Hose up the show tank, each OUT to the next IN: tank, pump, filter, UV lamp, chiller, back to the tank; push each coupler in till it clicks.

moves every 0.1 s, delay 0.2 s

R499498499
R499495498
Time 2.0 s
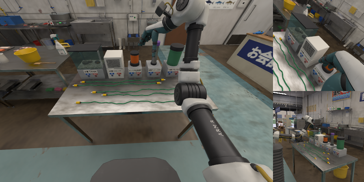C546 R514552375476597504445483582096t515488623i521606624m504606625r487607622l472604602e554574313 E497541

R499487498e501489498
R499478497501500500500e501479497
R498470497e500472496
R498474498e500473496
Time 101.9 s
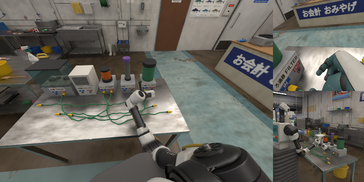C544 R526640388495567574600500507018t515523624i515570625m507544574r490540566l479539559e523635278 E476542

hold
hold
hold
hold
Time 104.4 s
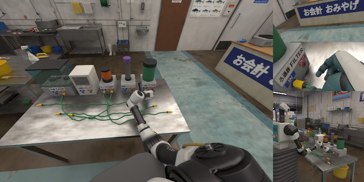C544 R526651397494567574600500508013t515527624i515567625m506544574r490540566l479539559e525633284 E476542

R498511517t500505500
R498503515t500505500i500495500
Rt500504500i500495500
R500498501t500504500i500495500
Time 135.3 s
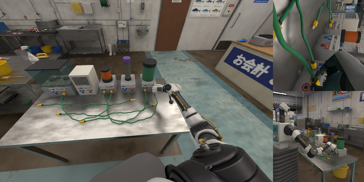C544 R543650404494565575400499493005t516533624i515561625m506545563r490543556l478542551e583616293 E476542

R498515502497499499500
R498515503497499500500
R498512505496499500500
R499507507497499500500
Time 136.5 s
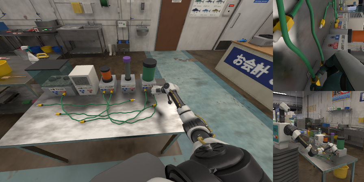C544 R542659407493570571400499491005t516533624i516561625m506545563r490543556l478542551e575617298 E476542

R499497502501501500500
R499498502
R499498503
R499497504
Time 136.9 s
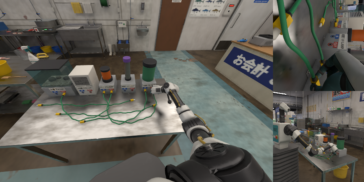C544 R542658408493570571400499491005t516533624i516561625m506545563r490543556l478542551e574617299 E476542

R499497505
R499498505
R499497505
R499497505t500514495i502487496
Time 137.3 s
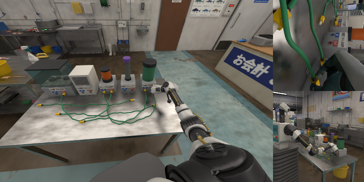C544 R542658411493570571400499491005t517533624i516561625m506545563r490543556l478542551e572616301 E476542

R499496507t499517494i502484495
R499496508t499519493i503482493
R500497507t498521492i503479492
Rt498523491i504476490
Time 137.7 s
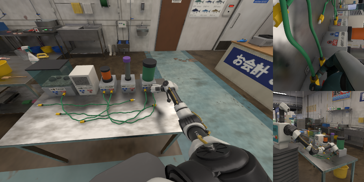C544 R542658413493570571400499491004t519534624i516561625m506545563r490543556l478542551e570615304 E476542

Rt499526490i505474489
hold
hold
R499497501t499513496i502486496
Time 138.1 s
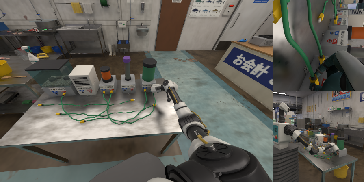C544 R542658413493570571400499491004t518534624i516561625m506545563r490543556l478542551e570615304 E476542

R500497500t501500500i503499500
Rt501498500i503502500
R500498499t500496500i502504500
R500499497502500499500t499496500i501504500
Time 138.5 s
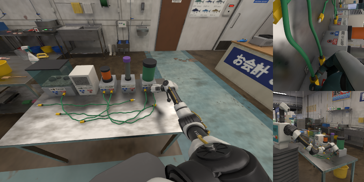C544 R542658413493570571400499491006t519532624i518562626m506545563r490543556l478542551e570615304 E476542

R500501493503500499500
R501502490503500500500t499498500i499502500m500499504r500498504l500498503
R501502488503501500500t496506500i496497500m500498512r500497510l501497509
R501501486503501500500t497505500
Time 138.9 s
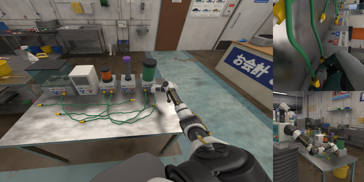C544 R542659411494568573400500491012t518528624i519566626m506545564r490542557l478542551e572617300 E476542

R500500485503500500500t498505500i498495500
R500499489t499505500i500494500r500500502
R499499495501500500500i501494500
R499498498t500505500i501493500
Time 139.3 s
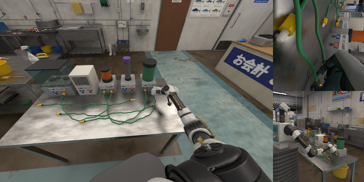C544 R543660406494565576400501492003t515534625i515561626m506543575r490540566l479539560e577619295 E476542

R499498499t500505500i501493500
Rt500500499i501493499
Rt500504499i500495499
Rt501512496i502488496m500500498r500500499l500500499
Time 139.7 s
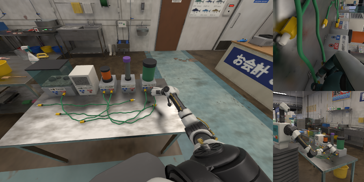C544 R543660406494565576400500492000t515536625i516557627m506543575r490540566l479539560e577619294 E476542

Rt501514497i502488496m500500497r500501498l500500498
R500497504t501513497m500500497r500500497l500500497
R499496508m500500497r500500497
R499495511r500500498
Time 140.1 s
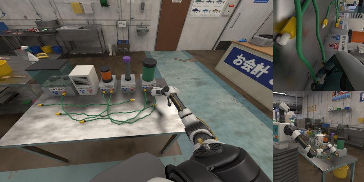C544 R543660406494565576400500492000t515536625i516555627m506543572r490541564l478539558e577619295 E476542

R499495513t501513496i502487496m500500498l501501499
R498495514t500514496i502485495r500501499
R498496514t499515495i502483494l500501499
R498496513t498516495i502482494m500500499r500501499
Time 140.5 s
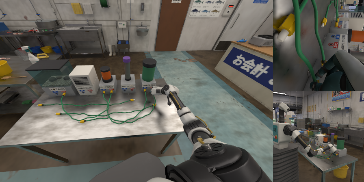C544 R543659409494566575400500492000t519537625i517557627m506543569r490541562l479540556e575618299 E476542

Rt497517494i502481493r500500499l500500499
R498496512t496517494i502479492m500501499r500500499
Rt496519493i502478491m500501499r500500499
hold
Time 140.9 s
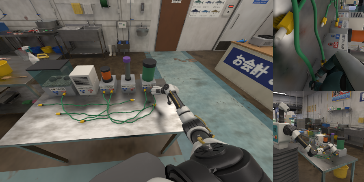C544 R543659410494566575400500491000t520538625i517557627m506544568r490541561l479540555e574618300 E476542

Rt497520492i504475490m500500499r500501499l500500499
R498495512t497521492i504474490m500500498r500501498
R498494513t497522491i504473489
R498494514t497523491i504472488l500501499
R498494515503501500500t498524490i505471487m500500499
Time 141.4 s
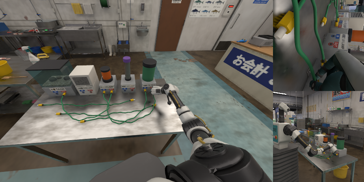C544 R543659410494566574400500491000t520538625i517557627m506544566r490542559l478540554e574618300 E476542

R498497513t498525489i505470486r500500499l500501499
R498495513t498527489i505469486m500500499
Rt499527488i506468485l501500499
Rt499528487i506467484m500500499r499501499
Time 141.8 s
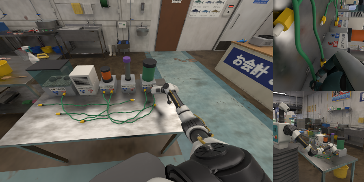C544 R543659411494566575400500491000t520538625i516557627m506544565r490542558l478541553e574617301 E476542

Rt499529486i506466483l500500499
R499495513t499530486i506465483m500501499r500501499
hold
R499496510502501500500t499529487i506467484m500500499r500500499
R499497503501500500500t497516493i503480491m500499503r500498502l501500501
R499497499500500499500t496497498i500500497m500500506r500499504l501498506
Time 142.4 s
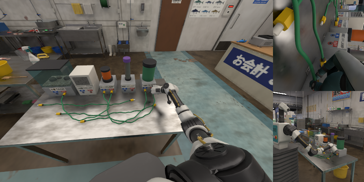C544 R543658411494566575400500491000t520538624i517557627m506545564r490543557l478541552e573617301 E476542

R499497498t494488500i498509498m500499510r500498508l500498504
R498493495t493486501i498510499
R499484489499501501500t496489501i497510500m500500502r500499504l500500502
R498477483497503503500t499496500i499503500m500500501r500500502
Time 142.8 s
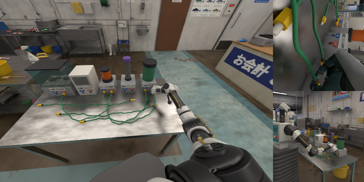C544 R543658409494567574400501491006t516532624i516562625m506544572r490541563l478539556e575617298 E476542

R497478481493507507500t500501500
R495483482490510510500t501501500l501500502
R494487483488512511500
R493488483488512511500
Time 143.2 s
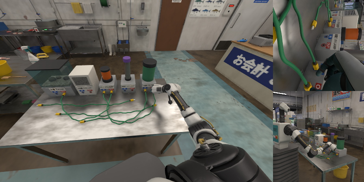C544 R542651402495572569400492500014t515526624i515568625m506544574r490540566l478539558e582616293 E476542

R493489481487512512500
R493490480488512512500
R493492479488512511500
R492494478488512511500
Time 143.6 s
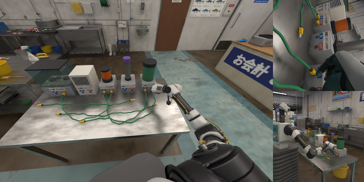C544 R540647396493581558404480517014t515526624i515568625m506544574r490540566l479539559e587615289 E476542

R492495479488512512500
R491496479487512512500
R491497479487512511500
R491498478488512511500
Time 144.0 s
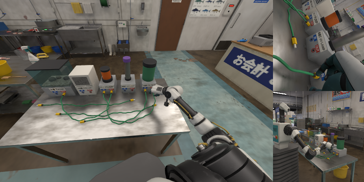C544 R537646387488589545412469537014t515526624i515568625m506544574r490540566l479539559e592614284 E476542

R491499478488512511500
R491499479488511512500
R491500479488511512500
R492501479488512511500
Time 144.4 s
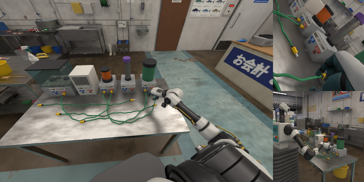C544 R533646378480593532426465557014t515526624i515568625m506544574r490540566l479539559e596613279 E476542

R492502479487512511500
R491502479487512511500
R491503479488512511500
R491504479488512512500
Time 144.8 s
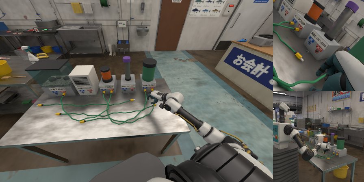C544 R530647369470593519442466574014t515526624i515568625m506544574r490540566l479539559e599612274 E476542

R491504480488512512500
R491504481487512511500
R492505481487512511500
R492505481488512511500
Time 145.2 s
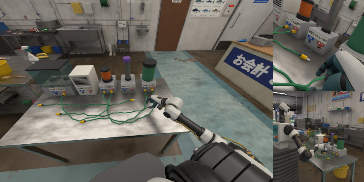C544 R526649361457590510461472588014t515526624i515568625m506544574r490540566l479539559e600613268 E476542

R493505482488511511500
R493505483488511511500
R494505485488512511500
R493505486488512511500
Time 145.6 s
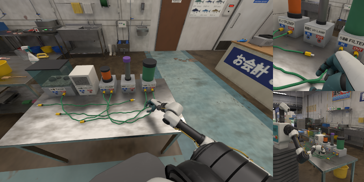C544 R523651353445583503480483597014t515526624i515568625m506544574r490540566l479539559e599616261 E476542

R494505488489510510500
R496503491491508508500
R498501495
hold
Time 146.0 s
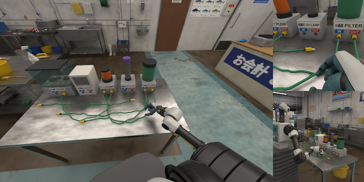C544 R520653348433574500497497600014t515526624i515568625m506544574r490540566l479539559e597619255 E476542

hold
R498499500
hold
B501502501
B503508503
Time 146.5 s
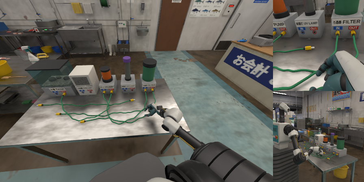C544 R520653347431573500499500600014t515526624i515568625m506544574r490540566l479539559e597619254 E476542

B507517506
B511528510
B514538513
B517546516
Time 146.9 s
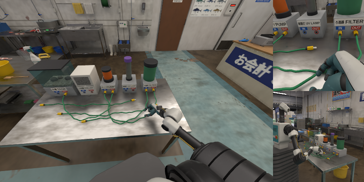C544 R519653346431573500499500600014t515526624i515568625m506544574r490540566l479539559e594620254 E476542

B520553519
B522558521
B523561522
B523561522
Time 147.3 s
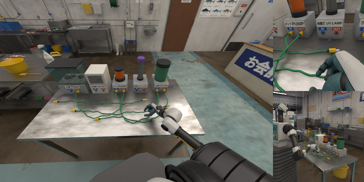C544 R519653346431573500499500600014t515526624i515568625m506544574r490540566l479539559e595620253 E476542

B523561522
B522559521
B520553519
B518548517
